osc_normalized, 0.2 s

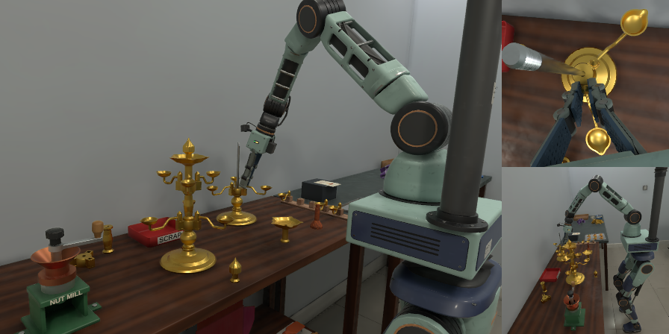R 617 -89 143, 30 15 -94, 37 -93 -3, 11. Base. Camera -216 786 413, 67 -72 -18, -73 -68 3

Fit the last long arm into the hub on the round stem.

[0.001, -0.003, -0.005, 0.000, 0.000, 0.000, 1.00, 0.000, 0.000, 0.000]
